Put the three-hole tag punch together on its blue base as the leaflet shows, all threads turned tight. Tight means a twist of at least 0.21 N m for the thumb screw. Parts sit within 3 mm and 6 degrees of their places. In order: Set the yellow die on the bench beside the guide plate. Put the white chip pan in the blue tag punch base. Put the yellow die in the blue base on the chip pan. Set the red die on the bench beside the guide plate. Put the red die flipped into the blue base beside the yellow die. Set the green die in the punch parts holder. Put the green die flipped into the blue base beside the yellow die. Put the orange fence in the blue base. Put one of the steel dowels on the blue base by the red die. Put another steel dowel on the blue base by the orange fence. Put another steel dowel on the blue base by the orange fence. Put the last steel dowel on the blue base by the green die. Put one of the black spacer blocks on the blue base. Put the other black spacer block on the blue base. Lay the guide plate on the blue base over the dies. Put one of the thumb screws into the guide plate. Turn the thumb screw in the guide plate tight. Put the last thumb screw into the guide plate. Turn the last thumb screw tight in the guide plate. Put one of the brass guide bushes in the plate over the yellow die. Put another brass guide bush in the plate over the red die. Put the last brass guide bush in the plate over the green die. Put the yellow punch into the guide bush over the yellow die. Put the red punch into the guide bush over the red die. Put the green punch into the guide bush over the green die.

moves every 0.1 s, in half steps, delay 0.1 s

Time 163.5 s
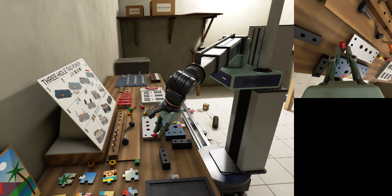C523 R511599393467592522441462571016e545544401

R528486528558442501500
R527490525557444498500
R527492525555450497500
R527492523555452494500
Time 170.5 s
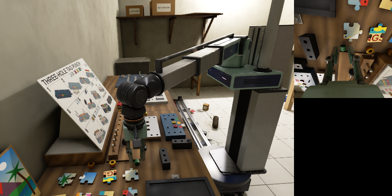C523 R489605365500600500402500482029e506546383

R500528500
R500526500
R500522500
R500514500
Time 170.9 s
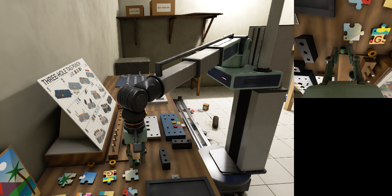C523 R489609365500600500402500482029e506550383

hold
hold
R500500500499500502481
hold
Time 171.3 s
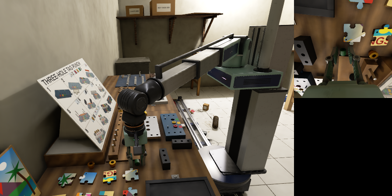C523 R489611365500600500402500482029e506551383

hold
hold
hold
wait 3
R500484500500498500500
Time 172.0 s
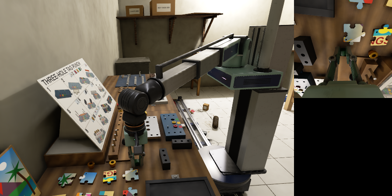C523 R489611365499600500402499482016e506551384

R499468502500492500500
R496446512500476500490
R494438524501458498500
R488454541501442498500
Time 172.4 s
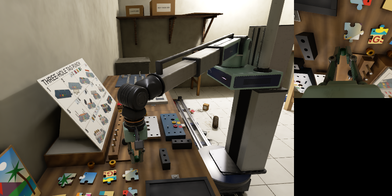C523 R489606366499600500403500475016e506548384

R486482554500432500500
R487516552500436500500
R490536542500448500500
R494540524500466500500
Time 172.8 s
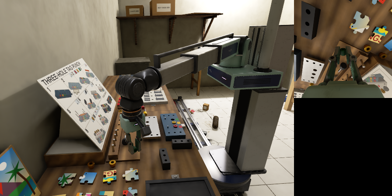C523 R487603374500600500417500444016e505543391

R496536512
R498524504500492500500
R499514502500498500510
hold
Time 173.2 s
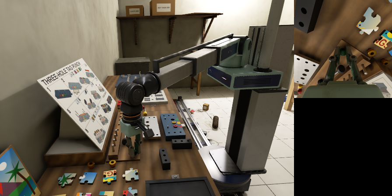C523 R486608376500600500424500435016e504548393

R500502500500500500500
R500500500
hold
hold
